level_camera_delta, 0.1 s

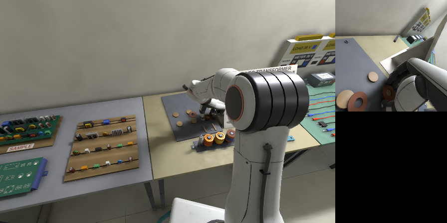R 244 682 603, 2 100 -3, 86 0 51, 48, tips 22 32 176, 33 102 178, 9 101 178, -14 57 94, -30 55 84. Base. Camera 711, 0 73 68, 100 0 0

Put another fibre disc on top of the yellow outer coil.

R500501500500500500493t499503500i500495500m500494500r500501500l500500500
